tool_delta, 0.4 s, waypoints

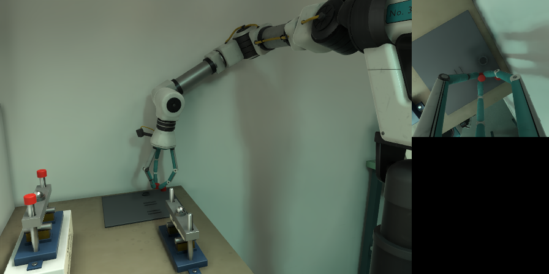R -166 374 973, -19 98 10, 63 4 78, 12, tips 0 -10 198, 13 8 199, -11 7 198. Base. Camera 416, 0 21 98, 100 0 0

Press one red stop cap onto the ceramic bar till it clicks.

R403473437507511501509t500520492i470481484m528483486 B500500500
